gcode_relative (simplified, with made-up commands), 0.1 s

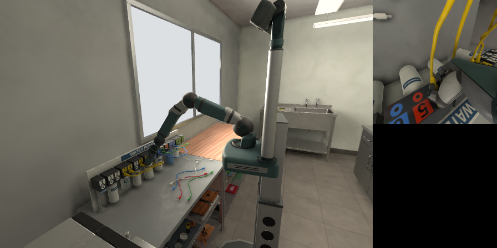R 728 -4 177, 63 -55 -55, 13 77 -62, 2, tips 21 35 107, 19 59 108, 7 44 63. Base. Camera -1 1002 768, 36 -90 -25, -93 -37 -4

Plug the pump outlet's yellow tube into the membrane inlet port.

G91 G1 X2.1 Y-0.8 Z0.7 A0.9 B1.6 C-1.0 S0.0
